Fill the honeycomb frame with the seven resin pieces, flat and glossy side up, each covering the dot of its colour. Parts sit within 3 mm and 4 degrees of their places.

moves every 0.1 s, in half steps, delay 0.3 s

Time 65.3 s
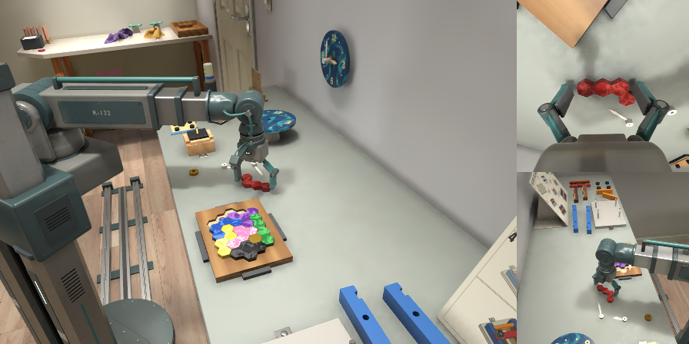C531 R490642472500600500410500543096e465584474

R500500500500500500460
R500500500500500500460
R500500500500500500460
hold
R500500500500500500460
R500500500500500500490
R500500500500500500490
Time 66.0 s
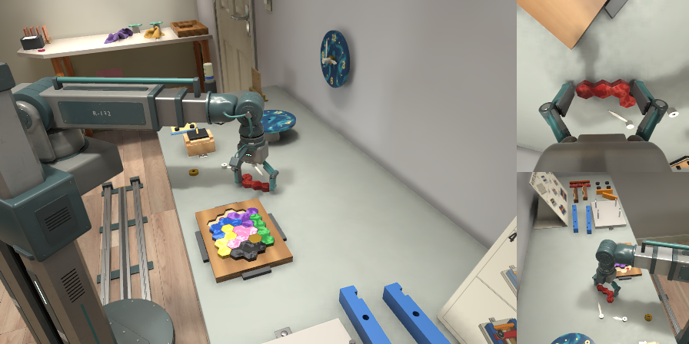C531 R490643472500600500410500543086e465585474

R500500500500500500490
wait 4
R500494500
R500486498
R498466498500504500500
R497450493500510500500
R489446484500526500500
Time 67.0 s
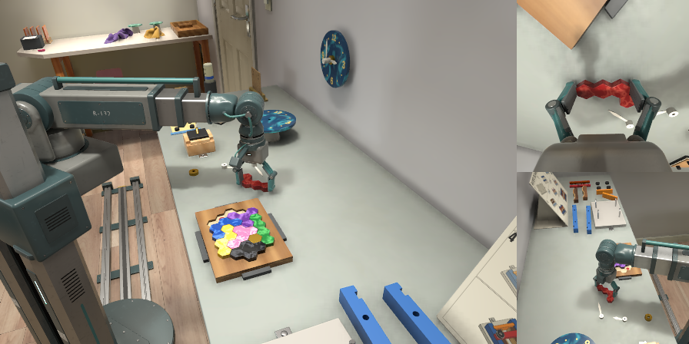C531 R490642472500600500410500543084e465585474

R481452468500546500500
R470470452500572500500
R462484438500592500500
R456494429500606502500
R453498424500612502500
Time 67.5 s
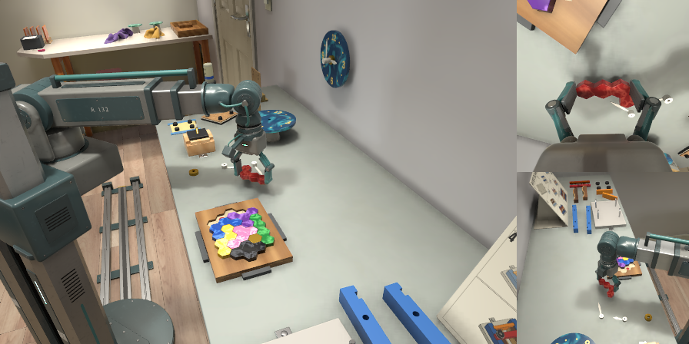C531 R488633468501600500420500560084e463577471

R453500422500614500500
R451500422500616500500
R451500422500616500500
R451500422500616500500
R453500424500614502500
